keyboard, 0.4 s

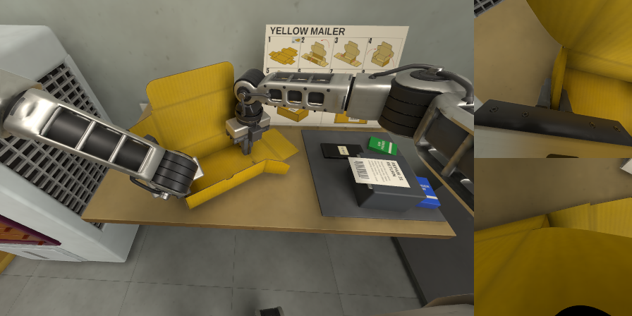R 28 434 399, -1 100 1, 86 0 50, 2. L -161 427 289, -29 82 50, 86 -1 51, 10. Base. Head -6 50. Camera 449, 0 76 65, 100 0 0

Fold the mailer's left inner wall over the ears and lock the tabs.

R> x2 L> d2 r19 w5 k1 l2 x1
